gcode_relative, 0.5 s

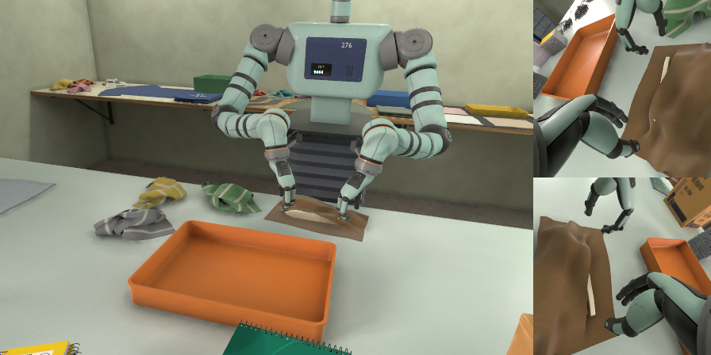R 430 -75 67, -33 -11 -94, 78 52 -33, 32, tips 12 17 104, 17 61 106, 3 62 105. L 444 104 66, -32 13 -94, -74 58 34, 32, tips 13 -17 105, 18 -61 106, 4 -62 105. Base. Camera 1283 77 470, -90 -22 -37, -25 97 3

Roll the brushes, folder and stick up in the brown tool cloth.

T1 G91 G1 X2.6 Y-9.3 Z1.0 A1.7 B-6.5 C12.9 S32.0
T2 G91 G1 X8.2 Y5.5 Z1.2 A-2.9 B-6.5 C-15.0 S31.8
